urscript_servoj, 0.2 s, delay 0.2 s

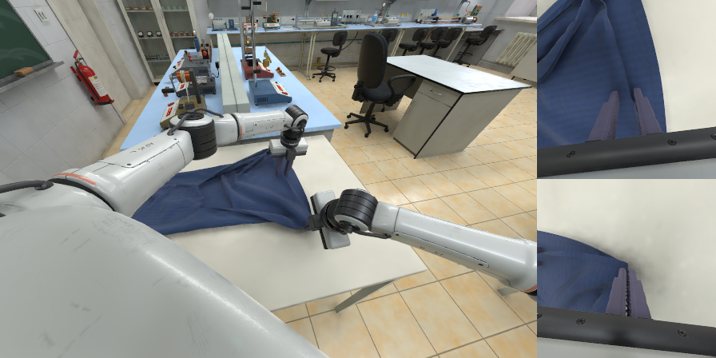R joints 78 12 -100 98 -122 64 141, 451 81 831, 29 28 -92, -66 -63 -40, 3. L joints 77 24 -87 49 -105 82 70, 621 278 820, 4 13 -99, 70 -71 -7, 26. Torso joints 366. Base. Head 32 46. Camera 138 43 1336, 59 37 -72, 53 -85 0
servoj([1.3676, 0.2074, -1.7416, 1.7183, -2.1224, 1.1097, 2.4566]) # right
rq_move(249) # right
servoj([1.3483, 0.4190, -1.5183, 0.8465, -1.8386, 1.4309, 1.2241]) # left
rq_move(203) # left
set_torso([0.366])
set_base([0.000, 0.000, 0.0000])
set_head([0.5577, 0.8013])

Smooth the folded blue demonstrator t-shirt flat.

servoj([1.3675, 0.2077, -1.7417, 1.7188, -2.1233, 1.1094, 2.4570]) # right
rq_move(250) # right
rq_move(221) # left
set_base([0.000, 0.000, -0.0002])
